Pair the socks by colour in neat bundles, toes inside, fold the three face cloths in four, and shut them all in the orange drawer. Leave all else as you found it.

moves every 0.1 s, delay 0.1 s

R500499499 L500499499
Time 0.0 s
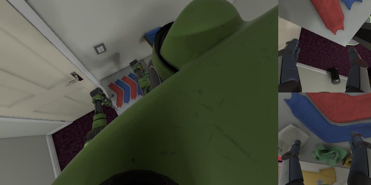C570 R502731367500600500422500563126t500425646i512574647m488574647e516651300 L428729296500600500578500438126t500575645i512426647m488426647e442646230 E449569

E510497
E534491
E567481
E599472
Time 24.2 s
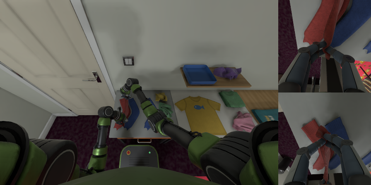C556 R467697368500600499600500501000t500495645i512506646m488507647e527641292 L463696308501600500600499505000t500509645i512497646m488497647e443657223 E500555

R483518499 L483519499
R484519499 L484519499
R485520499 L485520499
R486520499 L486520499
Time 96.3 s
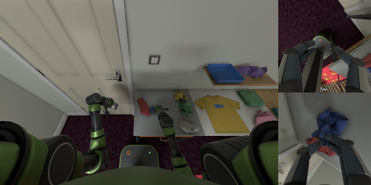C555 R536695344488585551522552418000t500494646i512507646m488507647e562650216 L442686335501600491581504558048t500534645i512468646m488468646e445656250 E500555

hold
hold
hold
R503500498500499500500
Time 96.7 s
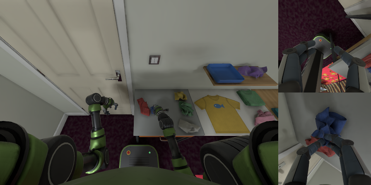C555 R536696343488585552522553418000t500494646i512507646m488507647e562650215 L442686335501600491581504558048t500534645i512468646m488468646e445656250 E500555

R506500498500498500500
R510501496500497500500
R512500496500495500500
R513502495500494500500
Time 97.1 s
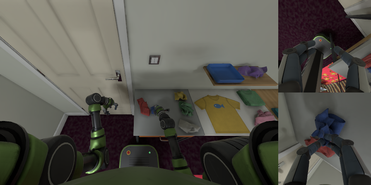C555 R539696342487585551525553419000t500494646i512507646m488507647e560650214 L442686335501600491581504558048t500534645i512468646m488468646e445656250 E500555

R513502495500493500500
R513504494500493500500
R512506493501493500500
R510507493501494500500
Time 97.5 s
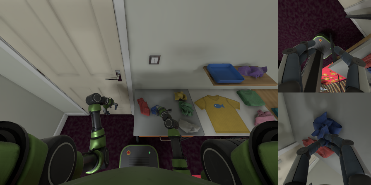C555 R542697341483585550530552420000t500494646i512507646m488507647e557650213 L442686335501600491581504558048t500534645i512468646m488468646e445656250 E500555

R508508493501495500500
R506507494500496500500
R505506495500497500500
hold
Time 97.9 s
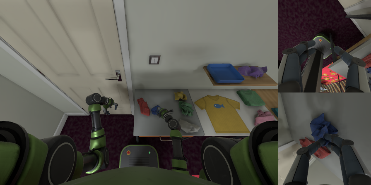C555 R545700339480585549535553423000t500494646i512507646m488507647e553649213 L442686335501600491581504558048t500534645i512468646m488468646e445656250 E500555

R502502498
hold
hold
hold
hold
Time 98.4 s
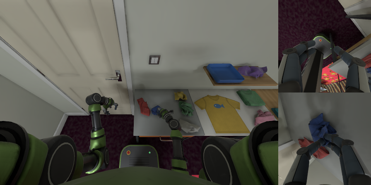C555 R545700339480585549536553423000t500494646i512507646m488507647e552649213 L442686335501600491581504558048t500534645i512468646m488468646e445656250 E500555

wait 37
R500498499 L500498499
R500493499e500494500 L500493499e500494500
R500486499e500486500 L500486499e500486500
R500477499e500478500 L500477499e500478500
R500470499e500474500 L500470499e500474501
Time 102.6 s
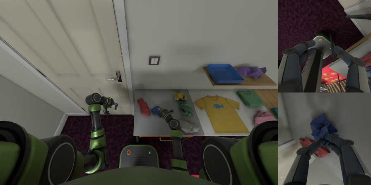C555 R545699338480585549536553423000t500494646i512507646m488507647e552649213 L442685335501600491581504558048t500534645i512468646m488468646e445656250 E500555

R500467499e500472499 L500467499e500473502
R500468499e500472500 L500469499e500472501
R500469499e500472500 L500469499e500472501
R500471499e499472500 L500471499e500472500
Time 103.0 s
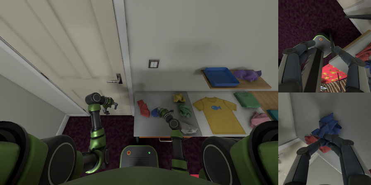C555 R545695336480585549535553423000t500494646i512507646m488507647e552646211 L442681334501600491582504558048t500534645i512468646m488468646e445652249 E500555

R500471499e499472500 L500471499e500472500
R500472499e500472500 L500472499e500472500
R500472499e500472500 L500472499e500472500
R500472499e500472500 L500472499e500472500
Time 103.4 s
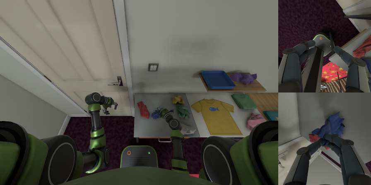C555 R544697335481585549534553422000t500494646i512507646m488507647e549648209 L441683334501600491583504556048t500534645i512468646m488468646e442654250 E500555

R500472499e500472500 L501472499e500472500
R500472499e499472500 L501473499e500472499
R500475499e500472501 L500475499e500472499
R501480499e500474501 L500480498e501474498
